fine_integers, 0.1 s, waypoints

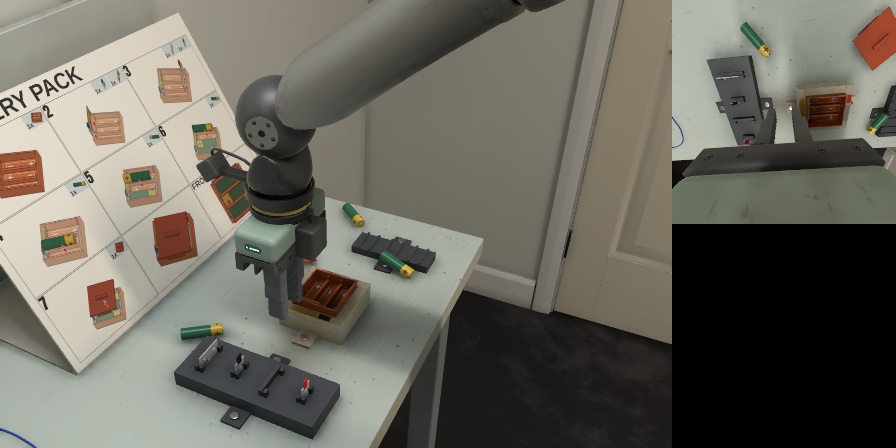R 591 59 870, 0 0 -100, 0 -100 0, 22. Camera 272 576 1387, 37 -74 -57, -90 -44 0
59124,5853,86989,-31396,-10,-66,2200

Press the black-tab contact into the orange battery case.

60227,11449,88235,-31422,130,56,2200
